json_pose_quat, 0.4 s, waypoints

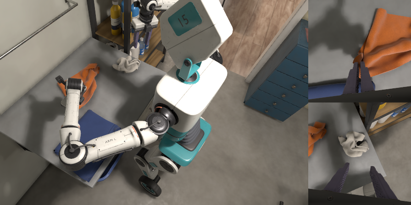R 430 -155 403, 9 0 -100, -42 -91 -4, 60. L 497 307 238, 30 -2 -95, 18 -98 8, 6. Base. Camera -92 595 1201, 24 -50 -83, -80 -59 12
{"right": {"position": [0.430, -0.155, 0.403], "rotation": [0.010, -0.976, 0.215, -0.042], "gripper": 0.060}, "left": {"position": [0.497, 0.307, 0.238], "rotation": [0.024, 0.983, 0.096, 0.151], "gripper": 0.006}, "base": [0.000, 0.000, 0.000]}

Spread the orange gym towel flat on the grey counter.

{"right": {"position": [0.429, -0.157, 0.403]}, "left": {"position": [0.517, 0.273, 0.238], "rotation": [0.029, 0.986, 0.061, 0.150], "gripper": 0.007}, "base": [0.000, 0.000, 0.062]}
